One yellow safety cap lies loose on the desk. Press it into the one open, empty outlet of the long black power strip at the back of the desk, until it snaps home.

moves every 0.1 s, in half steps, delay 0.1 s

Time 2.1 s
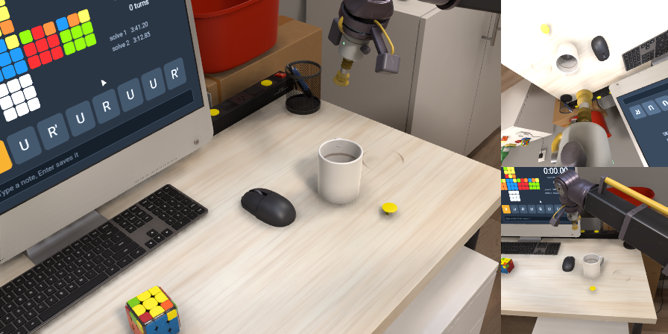C536 R532607452480596521414493449040e565567446

hold
R507514502496508504500
R517536501488520514500
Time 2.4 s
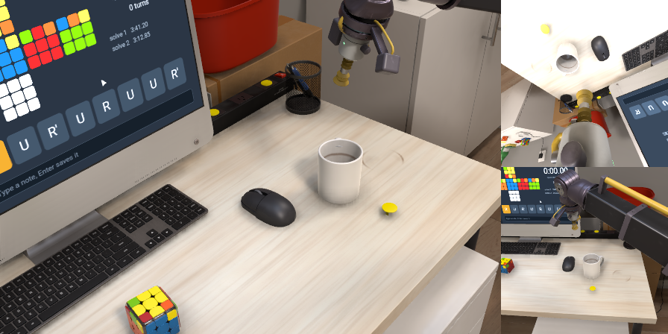C536 R532607452479596520414492449040e565567446

R525554501479534522500
R530560500470546527500
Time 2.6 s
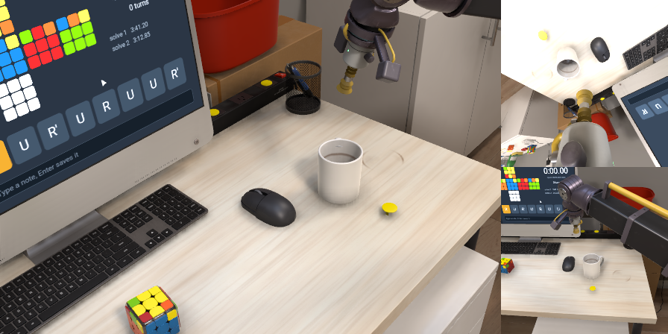C536 R534612452475595517411485458040e568570447

R528560502464550529500
R527556500462552529500
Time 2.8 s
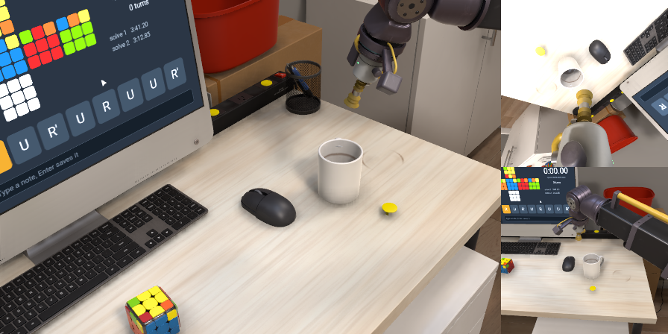C536 R537619452469594511407472477040e575577450

R527554500460552525500
R524552500459552520500
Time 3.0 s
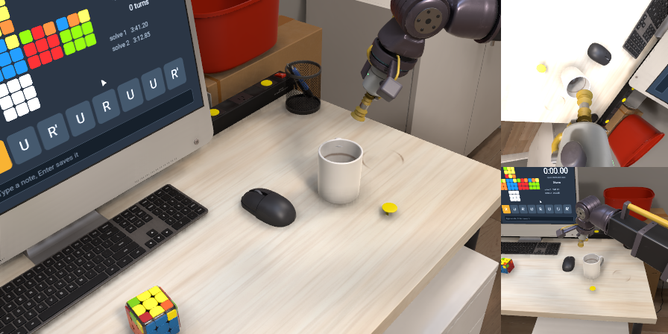C536 R540625452460592504408460500040e582583453

R524552503458554516500
R525552501458556510500
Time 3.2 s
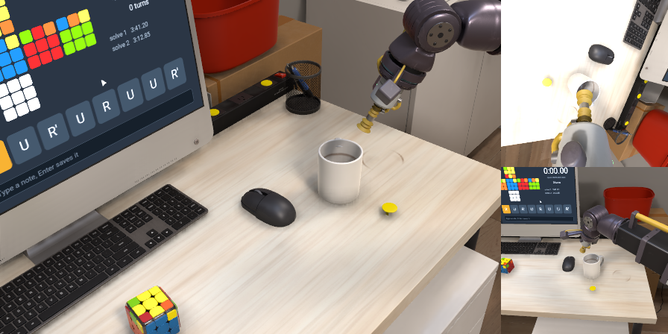C536 R542631452454589499413456523040e588589455

R527554500461558505500
R527556500465558499500
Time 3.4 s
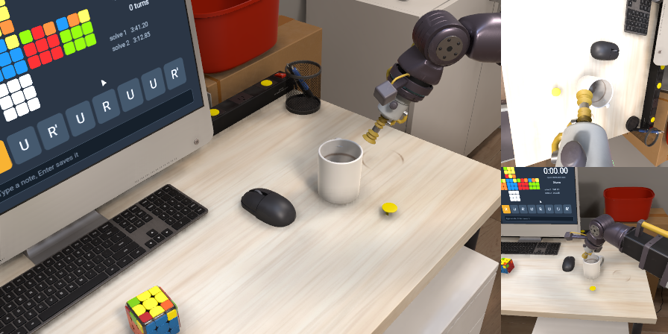C536 R545636452451587495422459547040e592595457

R527558500463558495500
R528560502461558495500
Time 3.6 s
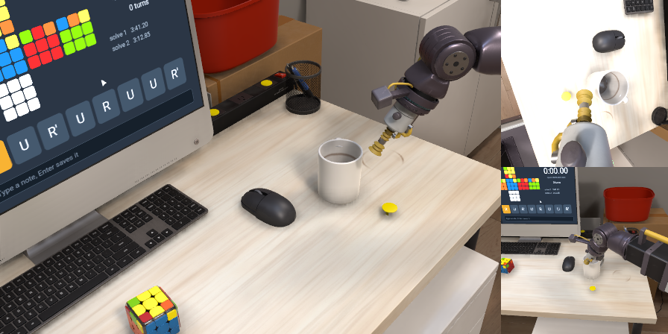C536 R548642452450587494434467568040e596600458

R533568500459556494500
R538580501457556491500
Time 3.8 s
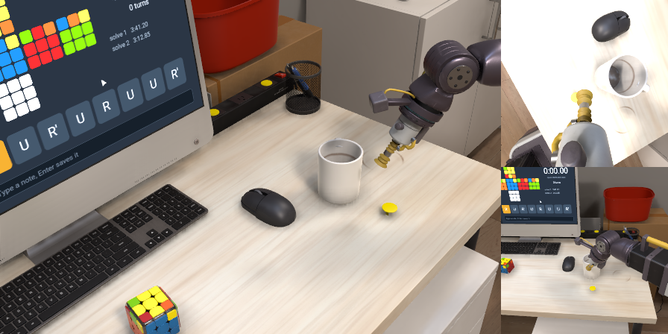C536 R551649453451587492450479584040e599605459

R537578502465540491500
R531568502482518495500
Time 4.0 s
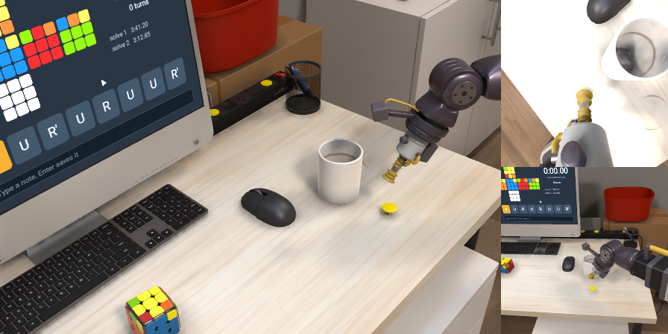C536 R555658453452587488467494594040e602612460

R521544500495504497500
R508518500499500499500
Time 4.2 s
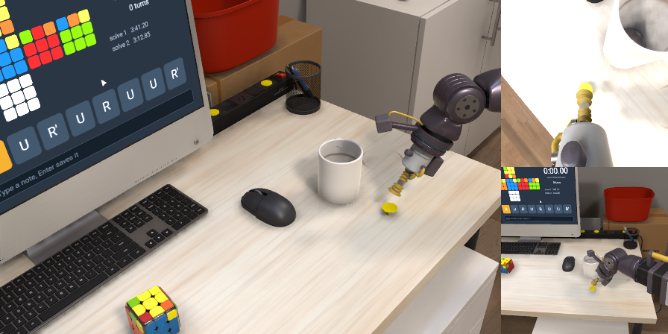C536 R558664453452587486470499596040e605618462

hold
R500498500
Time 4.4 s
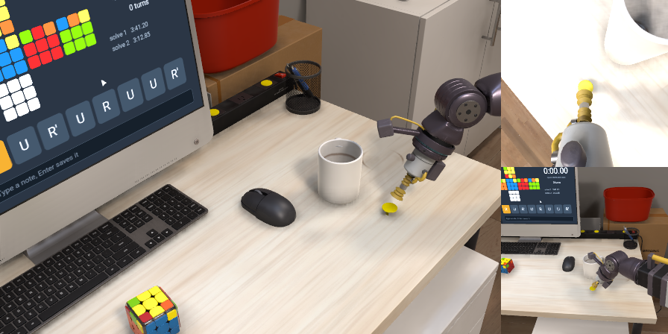C536 R559666453453587486471500596040e606620462

hold
hold
R499500499500504497500
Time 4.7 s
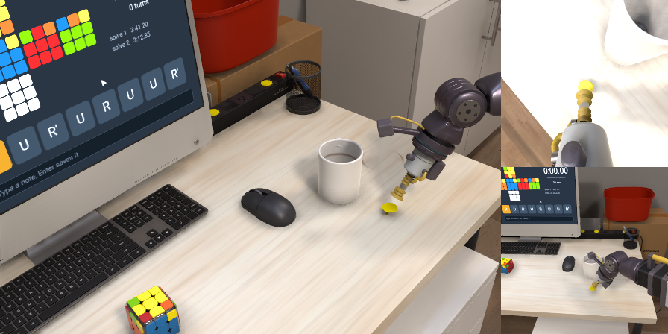C536 R559665453453587486470500596040e606620462

R496504498495518486500
R493506498490534474500
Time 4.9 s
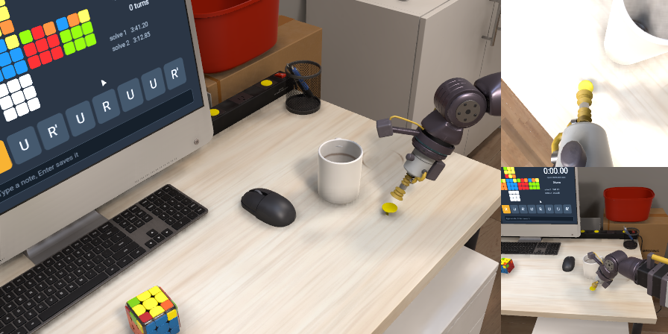C536 R558666453454588487473501596040e606620462

R492506500490542468500
R494506500492542467500
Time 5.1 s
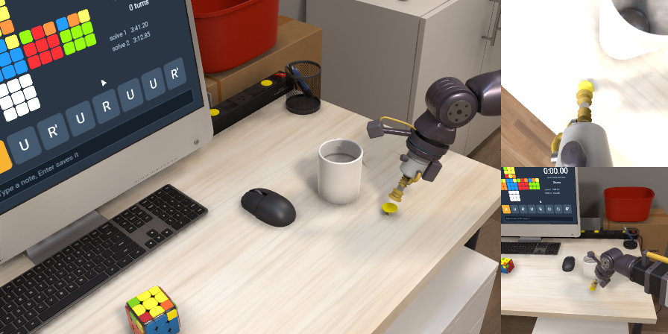C536 R558666452462592489487507599040e602619461

R496506501493542468500
R496506501497544470500
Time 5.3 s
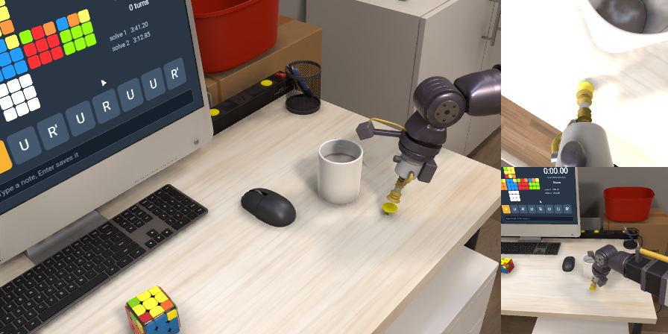C536 R557667452472596492504510599040e596618459

R497506500500546470500
R497506500502546472500
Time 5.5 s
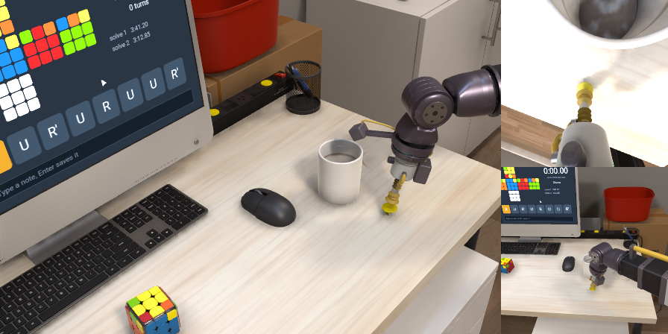C536 R557668453482598495521509597040e591618458

R497508500503544473500
R497512500503538476500
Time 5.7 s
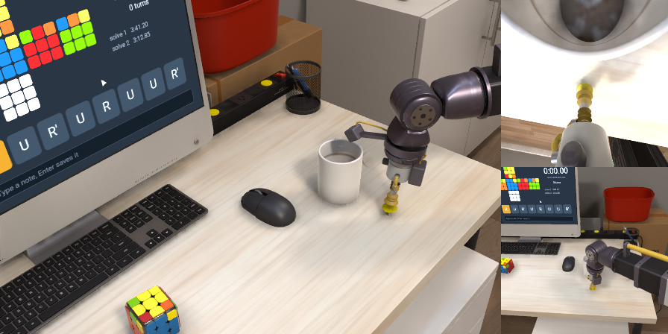C536 R556668453491600498538505592040e586618457

R500512500502522485500
R500510500500508494500
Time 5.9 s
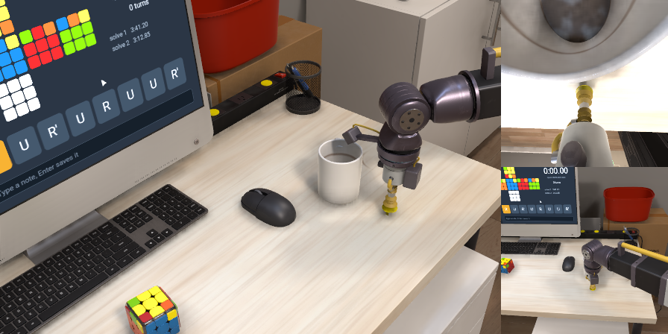C536 R556670452499600500550501587040e582618456

R501508499
R500508500
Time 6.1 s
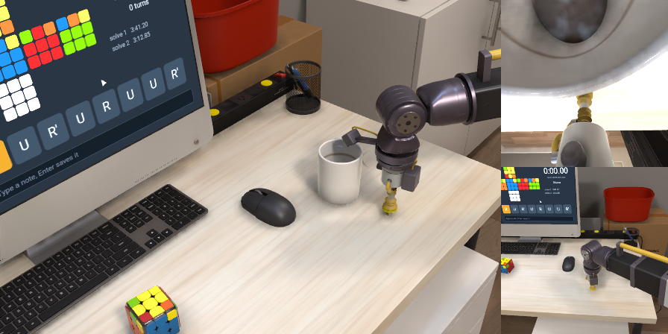C536 R556671452500600500551500586040e581619456

R500506500
R500504500
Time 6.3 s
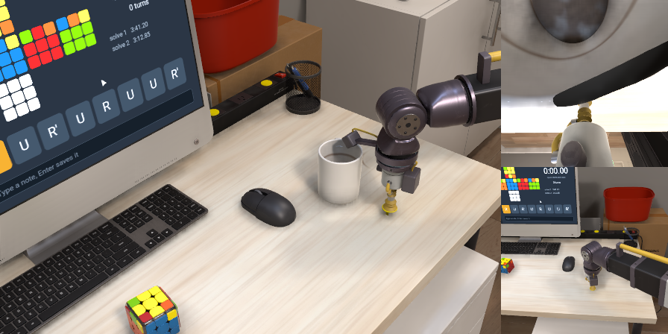C536 R556671452500600500551500586040e581620456

hold
hold
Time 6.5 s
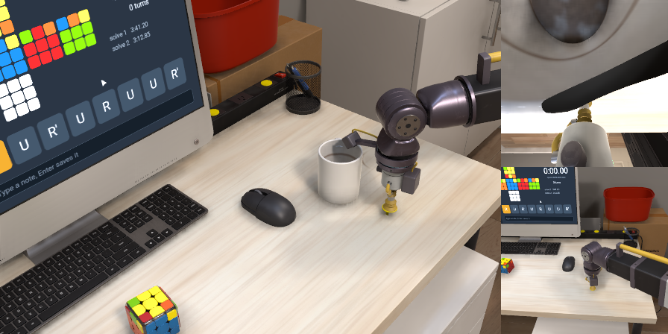C536 R556672452500600500551500586040e581621456

hold
R500502500500500500460
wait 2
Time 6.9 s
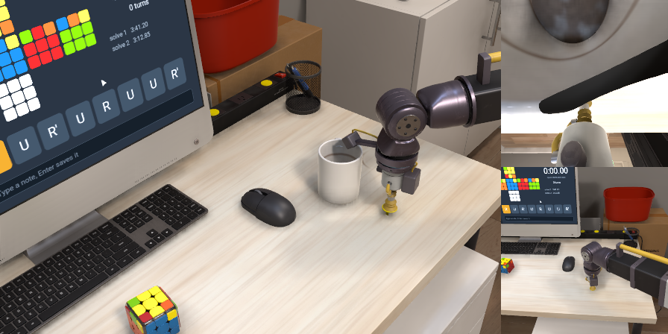C536 R556672452500600500551500586040e581621456

hold
hold
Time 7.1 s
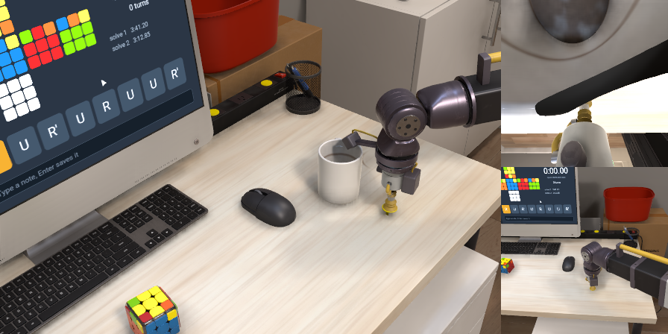C536 R556672452500600500551500586000e581621456

hold
hold
